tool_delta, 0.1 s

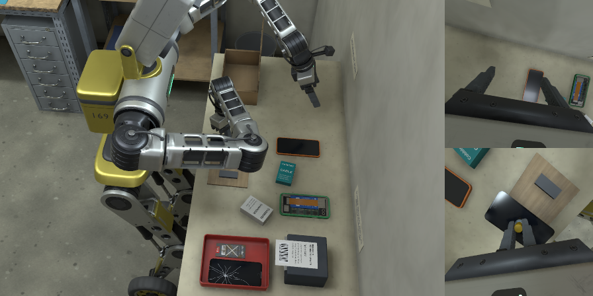R 39 1224 971, 17 97 -18, -73 0 -68, 15. L 304 1102 1072, 43 90 -4, -9 0 -100, 95. Base. Camera 1286, 0 79 61, 100 0 0

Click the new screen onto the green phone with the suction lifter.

R537498503500500500485 L500500500 B500500500
